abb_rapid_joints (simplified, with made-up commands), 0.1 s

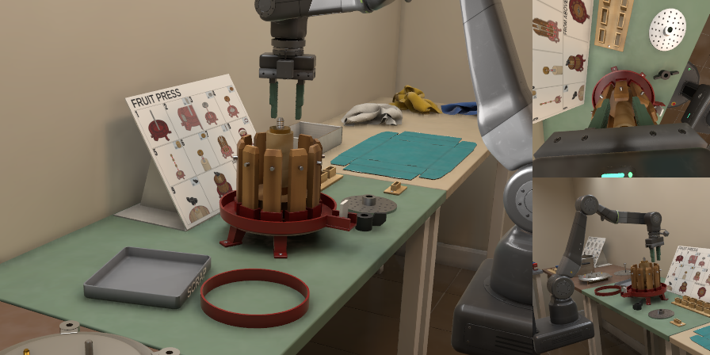R joints 3 32 66 0 81 -110, 594 -95 240, 0 0 -100, -96 -29 0, 40. Torso joints 378. Base. Camera -51 1274 542, 43 -86 -28, -89 -45 2
MoveAbsJ [3.2,32.4,66.2,0.2,81.5,-110.2], v10, fine, tool0;
g_MoveTo 39.8;
Set_torso [377.9];
Set_base [0.0,0.0,0.0];

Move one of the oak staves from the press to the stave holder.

MoveAbsJ [3.3,32.7,67.4,0.0,79.6,-110.4], v100, fine, tool0;
